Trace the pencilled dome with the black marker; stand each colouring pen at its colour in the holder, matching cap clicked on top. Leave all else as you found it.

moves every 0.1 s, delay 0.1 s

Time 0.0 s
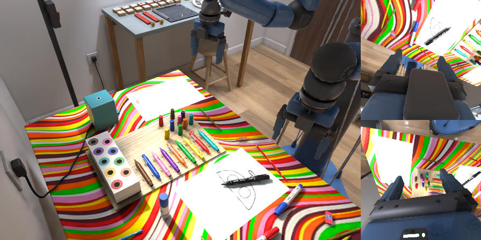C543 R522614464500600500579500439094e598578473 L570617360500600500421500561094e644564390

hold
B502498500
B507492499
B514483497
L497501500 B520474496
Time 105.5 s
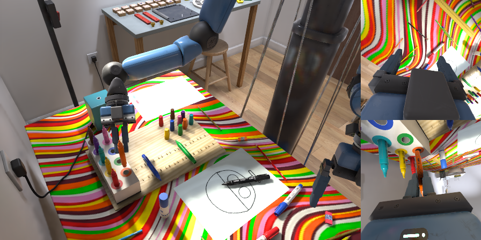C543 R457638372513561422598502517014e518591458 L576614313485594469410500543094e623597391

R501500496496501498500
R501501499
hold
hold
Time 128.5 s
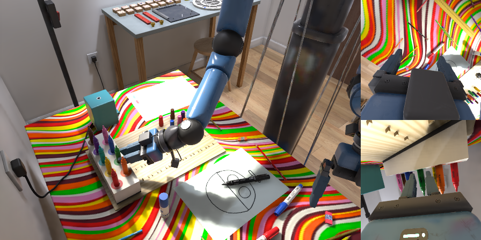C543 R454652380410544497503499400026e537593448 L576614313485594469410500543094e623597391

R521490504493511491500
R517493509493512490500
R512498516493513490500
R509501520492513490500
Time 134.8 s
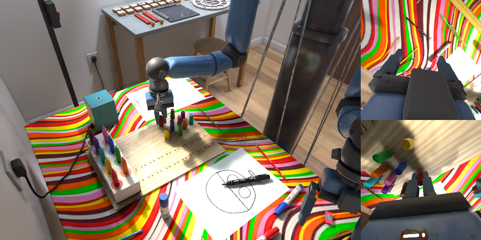C543 R480668437500600500402500478016e549617475 L576633313485594469410500543094e623615391

R501495500
R500479500500501499500
R495466497500503500500
R491464493500506500500
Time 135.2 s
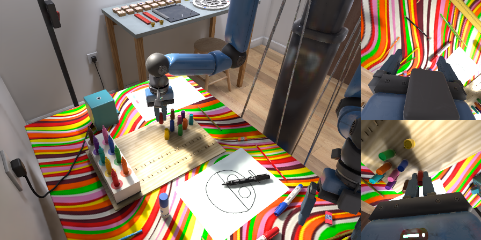C543 R480662436500600500402500480015e549617475 L576633313485594469410500543094e623615391

R485473481500508500500
R480483468500509500500
R480487459500508499500
R482487454500507499500
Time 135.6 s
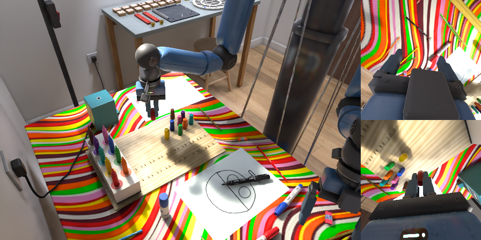C543 R473651426500600500400500492015e539616469 L576633314485594469410500543094e623615391

R483486452500506500500
R484485451499506501500
R484485452499506501500
R484485452500506500500
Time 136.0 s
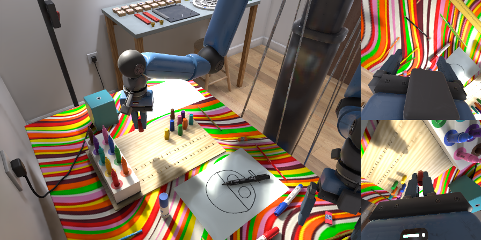C543 R465645405500600500400500501015e525611455 L576633313485594469410500543094e623615391

R484485452500506500500
R483485452499506500500
R483486452499506500500
R484485452499506501500
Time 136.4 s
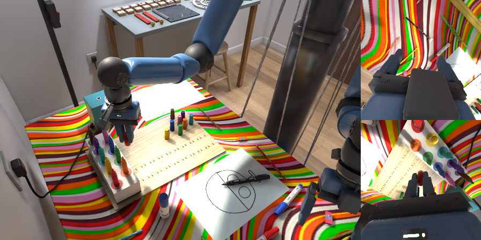C543 R457639384501600501401501511015e513601440 L576633313485594469410500543094e623615391

R488486453499506501500
R492488455499505500500
R497492465500504500500
R500497477500503501500
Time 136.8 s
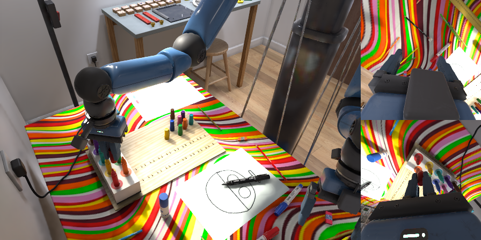C543 R453633363501600500402501519015e505586425 L576633313485594469410500543094e623615391

R501500489
R501500497499500500500 L500499501
hold
hold
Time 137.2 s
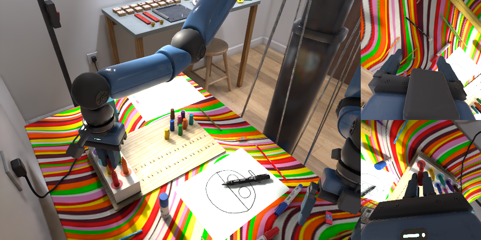C543 R453633359500600500402500521015e504581420 L576633313485594469410500543094e623615391

hold
hold
R499505500
R498510501
R499511501
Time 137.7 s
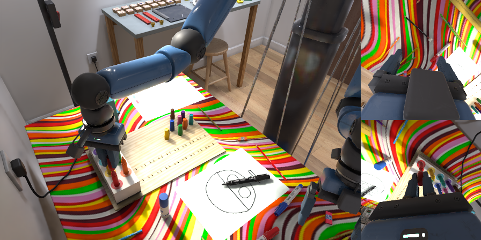C543 R453634359500600500402500521015e504581420 L576633313485594469410500543094e623615391

R500510500500500500511
R500507499
R500503499
hold
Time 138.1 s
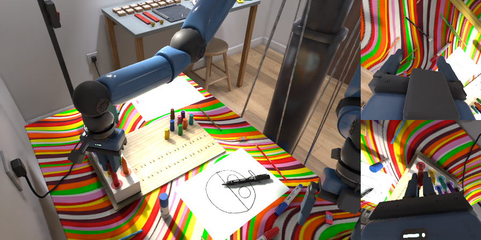C543 R452638359500600500402500521015e504581420 L576633313485594469410500543094e623615391

hold
hold
hold
hold
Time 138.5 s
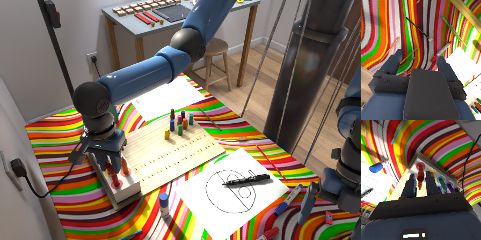C543 R452639359500600500402500521026e503581420 L576633313485594469410500543094e623615391

R500498500
R500491500
R500482502500500500497
R500480510500501500500
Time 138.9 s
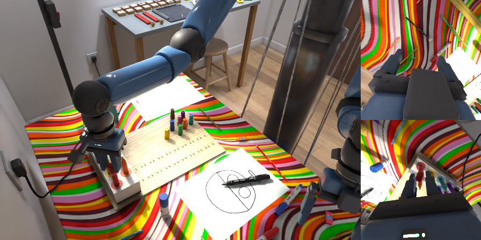C543 R452637359500600500402500521026e503581420 L576633313485594469410500543094e623615391

R500485521500502500500
R500498536500503500500
R500511547500503500500
R501518552501503500500
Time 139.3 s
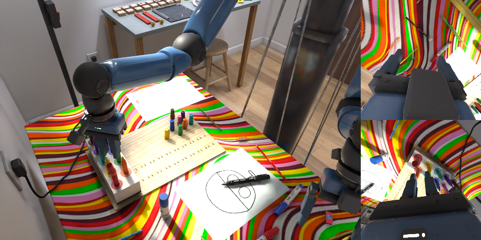C543 R452631368500600499403500524023e505588426 L576633313485594469410500543094e623615391

R502518551501503500500
R511518547501503499500
R522519543500503499500
R529520540500503500500
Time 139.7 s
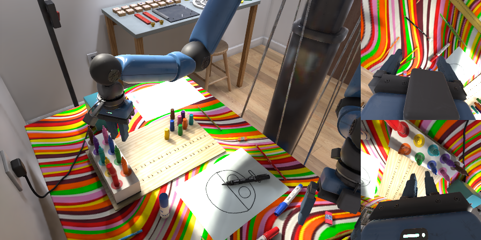C543 R454639390500600500404500528023e512601442 L576633314485594469410500543094e623615391

R532519539501503500500
R534519538501503500500
R535519535500503500500
R538519529500503500500
